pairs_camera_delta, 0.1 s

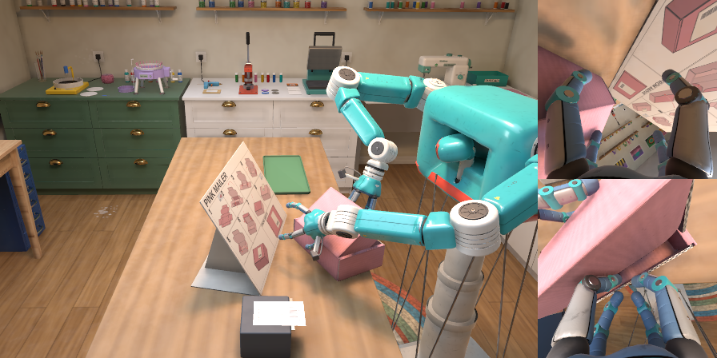R 267 113 1342, -34 93 15, 73 16 67, 23, tips 0 -19 124, 17 0 123, 0 17 123, -17 0 123. L 87 137 1275, -51 14 85, -75 40 -52, 119, tips 0 66 123, 66 0 123, 0 -66 123, -66 0 123. Base. Camera 773, 1 -90 -43

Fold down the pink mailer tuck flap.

R: position x=-3 y=+0 z=+0 rotation rx=+0.2 ry=+0.4 rz=-0.2 grip=+2 thumb thumb_x=+0 thumb_y=-1 thumb_z=+0 index index_x=+0 index_y=+0 index_z=+0 middle middle_x=+0 middle_y=+1 middle_z=-1 ring ring_x=-1 ring_y=+0 ring_z=-1 | L: position x=+1 y=-6 z=+8 rotation rx=-0.4 ry=+3.6 rz=+1.9 grip=+7 thumb thumb_x=+0 thumb_y=+0 thumb_z=+0 index index_x=+0 index_y=+0 index_z=+0 middle middle_x=+0 middle_y=-15 middle_z=-6 ring ring_x=+0 ring_y=+0 ring_z=+0 | base forward=+0 left=+0 turn_left=+0.0
